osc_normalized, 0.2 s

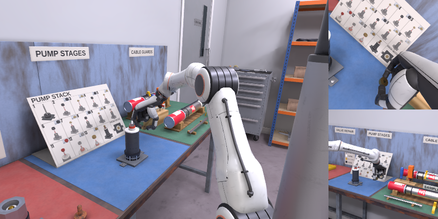R 736 -163 862, 1 0 -100, 87 49 1, 10, tips 25 43 154, 25 89 156, 9 61 94, -14 58 84, -30 58 76. Camera -103 382 1281, 75 -60 -30, -62 -79 3

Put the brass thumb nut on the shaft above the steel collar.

[-0.116, 0.136, 0.218, 0.000, 0.000, 0.000, 1.00, 0.000, 0.000, 0.000, 0.000, -0.007, 0.001, 0.000, 0.000, -0.007, 0.001, 0.002, -0.007, -0.004, 0.005, -0.009]
